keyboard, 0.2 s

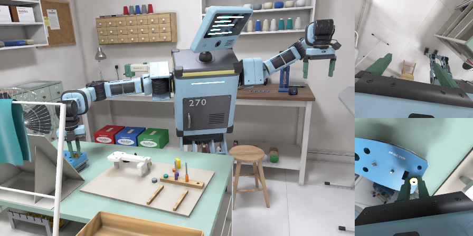R -476 496 1088, 1 100 0, 96 -1 28, 19. L 639 234 1255, 0 100 0, -100 0 -7, 110. Base. Camera 1460, -2 31 95, 100 5 0

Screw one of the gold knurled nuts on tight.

R> e1 x19
